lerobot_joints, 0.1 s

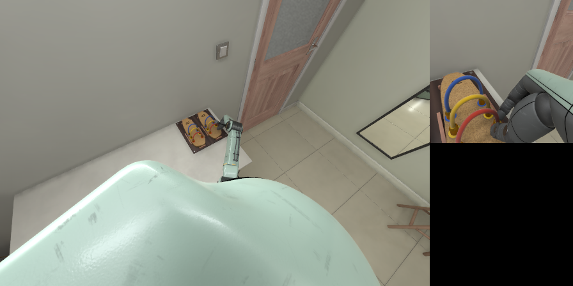R joints -34 18 75 20 -53 14, 556 441 880, -21 43 -88, 92 40 -3, 0, tips 20 42 149, 21 70 150, 8 54 75, -14 52 67. Torso joints 758. Base. Head 43 60. Camera 78 44 1721, 37 34 -87, 68 -74 0
{"j1.pos": -33.7, "j2.pos": 17.9, "j3.pos": 74.8, "j4.pos": 19.5, "j5.pos": -52.8, "j6.pos": 14.2, "grip.pos": 0, "thumb_x.pos": 19.8, "thumb_y.pos": 42.2, "thumb_z.pos": 148.5, "index_x.pos": 21.5, "index_y.pos": 69.6, "index_z.pos": 149.9, "middle_x.pos": 8.4, "middle_y.pos": 54.0, "middle_z.pos": 75.5, "ring_x.pos": -13.6, "ring_y.pos": 51.7, "ring_z.pos": 67.1, "t1.pos": 757.9, "forward.pos": 0.0, "left.pos": 0.0, "turn_left.pos": 0.0, "pan.pos": 42.5, "tilt.pos": 60.1}

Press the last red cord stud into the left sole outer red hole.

{"j1.pos": -33.8, "j2.pos": 18.0, "j3.pos": 74.1, "j4.pos": 19.6, "j5.pos": -52.2, "j6.pos": 14.0, "grip.pos": 0, "thumb_x.pos": 23.0, "thumb_y.pos": 62.4, "thumb_z.pos": 141.5, "index_x.pos": 24.4, "index_y.pos": 50.9, "index_z.pos": 143.0, "middle_x.pos": 8.3, "middle_y.pos": 54.0, "middle_z.pos": 75.3, "ring_x.pos": -13.6, "ring_y.pos": 51.7, "ring_z.pos": 67.1, "t1.pos": 757.7, "forward.pos": 0.1, "left.pos": 0.0, "turn_left.pos": 0.0, "pan.pos": 42.5, "tilt.pos": 60.1}
